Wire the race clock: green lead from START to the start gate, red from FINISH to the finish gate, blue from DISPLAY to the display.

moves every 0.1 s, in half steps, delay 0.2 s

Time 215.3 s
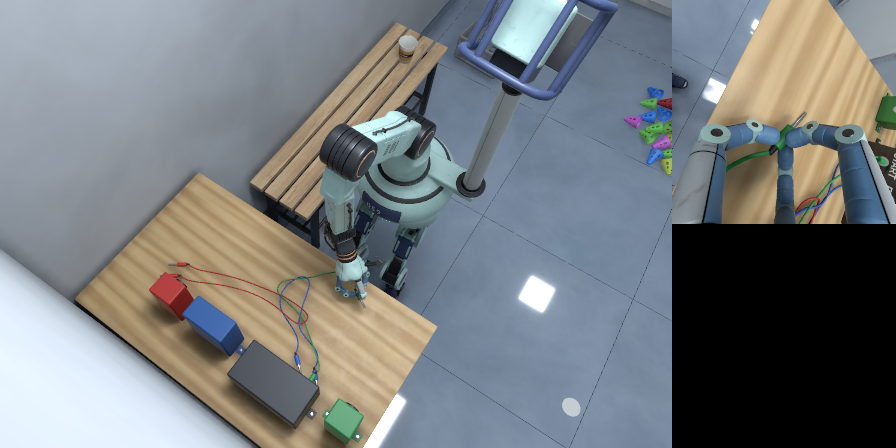C562 R524869384526583451443472423010t500486632i509505629m488509632e509731419

R502468487500506503500
R505436475500516506500
R512416456499526508500m506494495
R518410435500532513500
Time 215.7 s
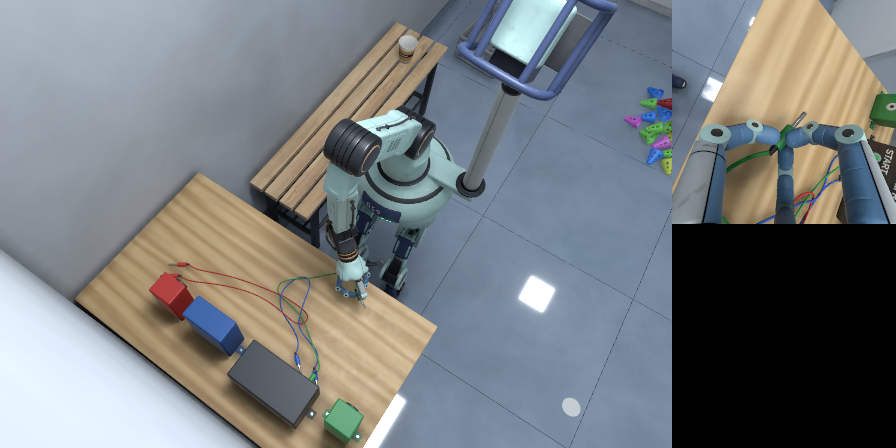C562 R524862381522583449439471426010t500486632i509505629m488509632e515724422

R521422414499536514500
R522440402495536512500i500500501m506493495
R523464401492534509500m506493494
R523482401490534506500t500505496
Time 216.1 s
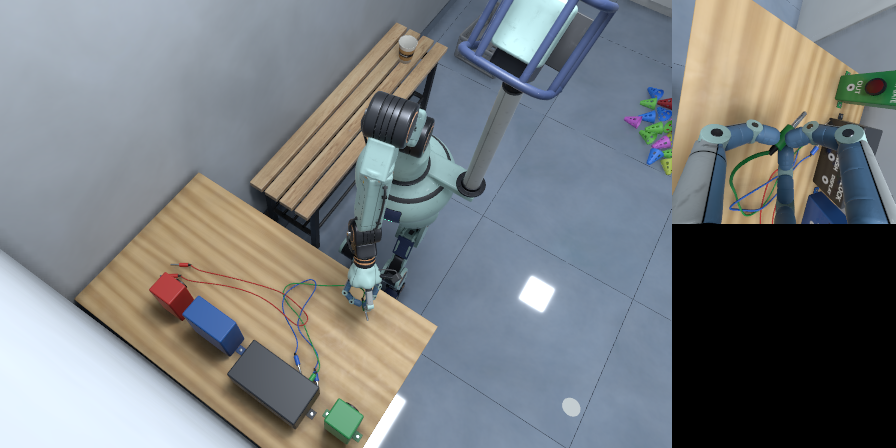C562 R528845363500583445425463445010t500486632i509505629m489509632e535712427

R522504397487540503500t500506496i499500500m507492493
R520526391487548500500t500507495i498499499
R512552395486552496500i497499499m508491492
R507574404485556492500
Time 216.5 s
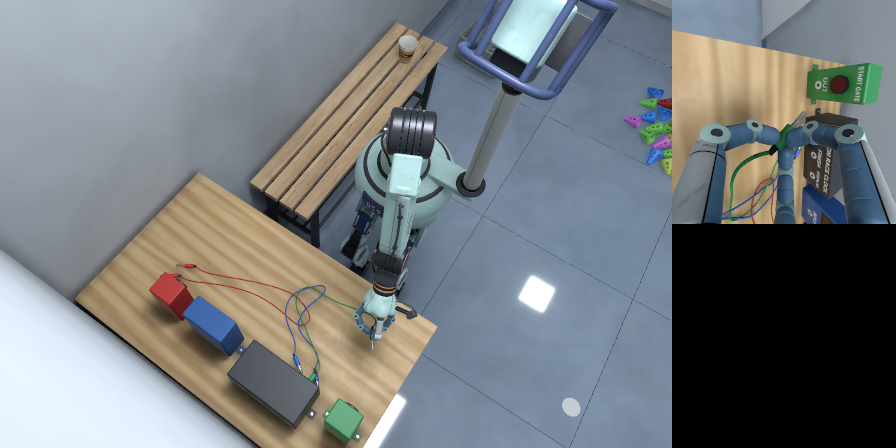C562 R532845341480579442413458472010t500486632i509505629m489509632e544718416

R499584422487552490500
R495586441488544489500
R493576461491530492500
R490562477495514497500
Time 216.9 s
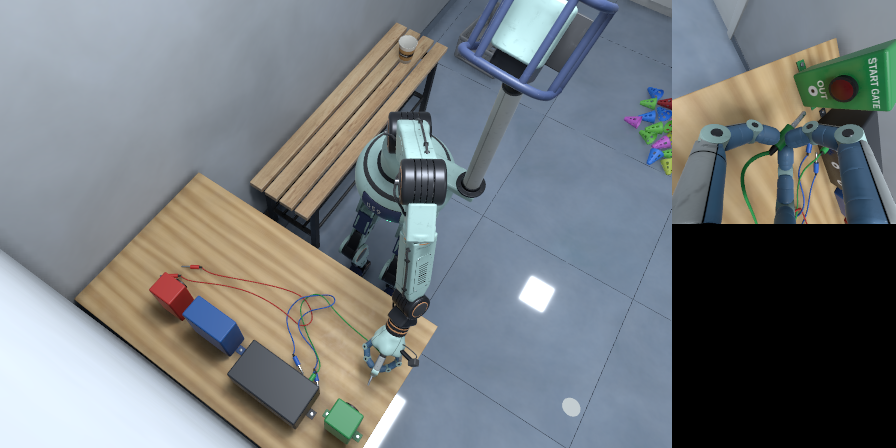C562 R533862323465576445407465510010t500486632i509505629m488509632e550738398

R491538489496506501500
R495516497497502500500t500506495i500500501m507491493
Rt500505496i502501502m505492494
hold
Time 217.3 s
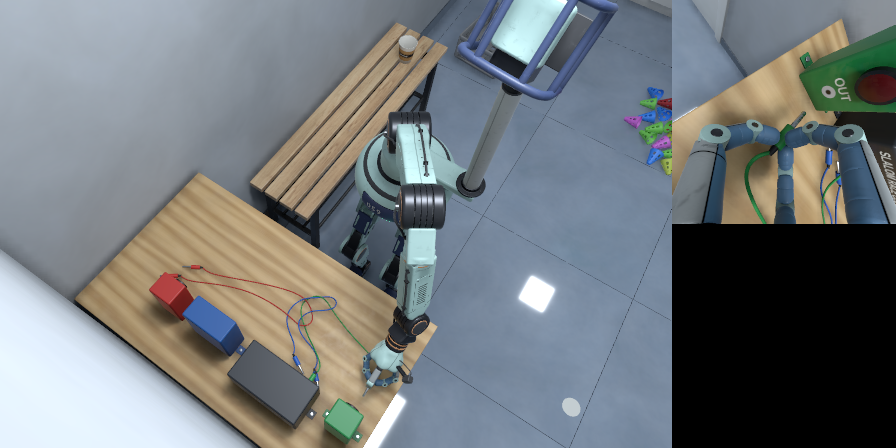C562 R532870319463575446407467518010t500486632i509505629m489509632e551747393

hold
hold
hold
R484500482500502503500
